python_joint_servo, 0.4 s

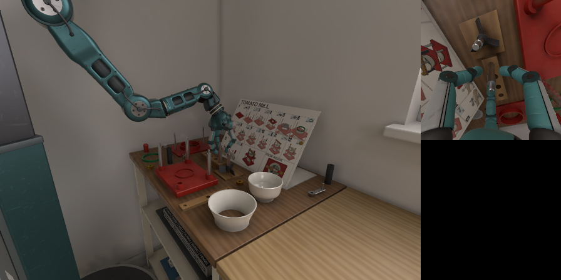R joints 33 28 77 -29 -76 -134, 470 -316 89, 0 0 -100, -18 98 0, 37, tips 0 -27 152, 23 13 153, -23 13 153. Torso joints 722. Base. Camera -310 -681 420, 84 44 -32, 46 -89 -1
arm.servo_j([0.580, 0.480, 1.339, -0.499, -1.329, -2.335])
arm.gripper.move(0.037)
arm.move_thumb(0.000, -0.027, 0.152)
arm.move_index(0.023, 0.013, 0.153)
arm.move_middle(-0.023, 0.013, 0.153)
torso.move(0.722)
base.move(0.000, 0.000, 0.000)

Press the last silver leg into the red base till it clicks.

arm.servo_j([0.580, 0.472, 1.263, -0.512, -1.250, -2.290])
arm.gripper.move(0.021)
arm.move_thumb(0.000, -0.018, 0.152)
arm.move_index(0.015, 0.009, 0.153)
arm.move_middle(-0.015, 0.009, 0.153)
